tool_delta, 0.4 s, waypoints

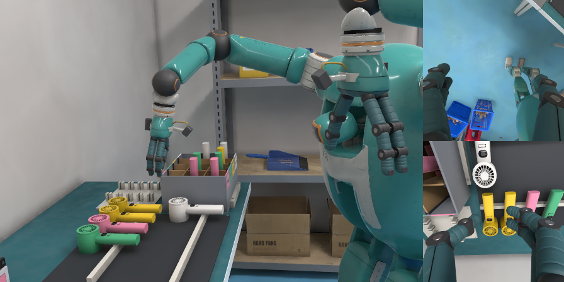R -164 339 1169, -17 99 4, -17 1 -99, 39, tips 0 -28 145, 12 28 147, -12 28 147. L 217 181 655, 0 100 0, -34 0 94, 126, tips 0 75 145, 12 -74 147, -12 -74 147. Base. Camera 497, -1 23 97, 100 5 0

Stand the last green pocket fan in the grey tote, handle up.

R467627537503443499501t500499500i500500500m500500500 L500500500500500500500 B500500500
